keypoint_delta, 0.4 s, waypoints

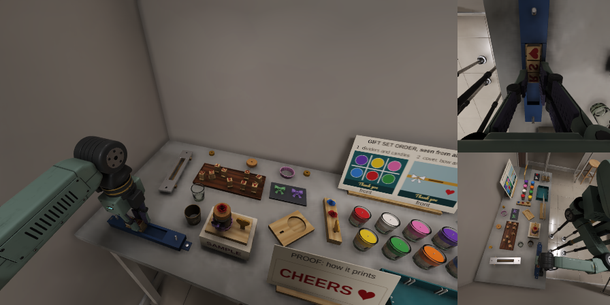R -258 489 300, 0 100 0, 31 0 95, 18. Base. Camera 540, 0 62 78, 100 0 0

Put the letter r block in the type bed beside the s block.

R501500499496500496500500508 B500500500
